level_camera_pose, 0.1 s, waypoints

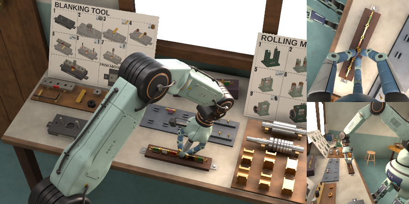R 34 1331 1030, -41 91 -6, 39 23 89, 13, tips 0 -15 147, 12 7 147, -13 7 147. Camera 2171, -4 73 69, 100 5 0
R508833507459591494539523589013t500500500i500500500m500500500

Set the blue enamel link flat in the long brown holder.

R508833508460591494538523589013t500502500i498499500m502499500
